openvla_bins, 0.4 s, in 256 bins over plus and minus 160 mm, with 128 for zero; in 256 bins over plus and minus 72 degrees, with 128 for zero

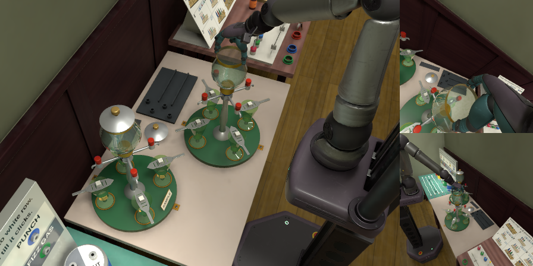R 102 -254 1280, -2 59 80, -82 -47 33, 83, tips 16 0 125, 24 98 126, 7 97 126, -10 43 56, -22 42 51. Base. Camera 1335, 2 -59 -81

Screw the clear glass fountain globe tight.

128 129 128 127 148 155 181 128 128 128 128 128 128 128 128 128 128 128 128 128 128 128 128 128 128
